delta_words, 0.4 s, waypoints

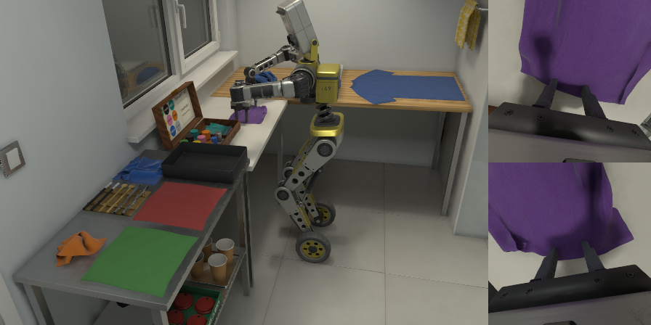R -5 945 2508, -1 100 -2, -96 0 27, 46. L -64 946 2271, 0 100 0, 97 0 -26, 47. Base. Camera 959, -3 48 88, 100 5 0

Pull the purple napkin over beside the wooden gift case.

R right 3 down 1 away 10 tipaway 1 L down 3 near 1 tipaway 0 close 3 B500500500
